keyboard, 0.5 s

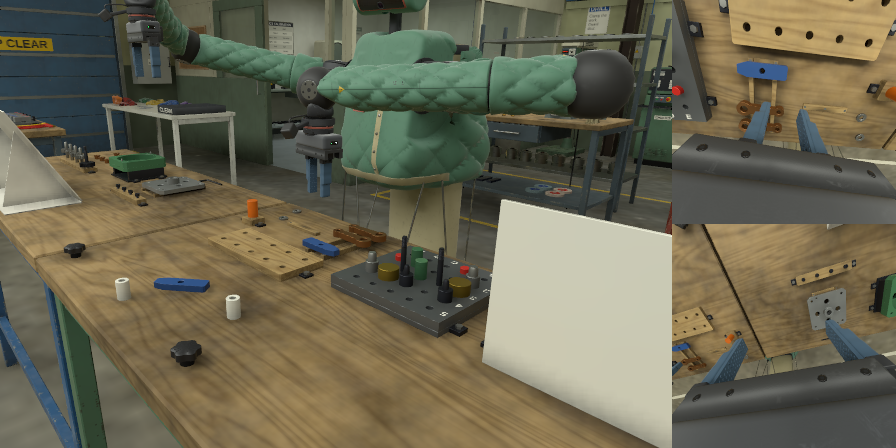R -487 19 1319, 0 100 0, -64 0 77, 110. L -35 252 1024, 0 100 0, -59 0 81, 38. Base. Camera 382, 0 31 95, 100 -1 0

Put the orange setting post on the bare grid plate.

L> a40 f3 w39 q2
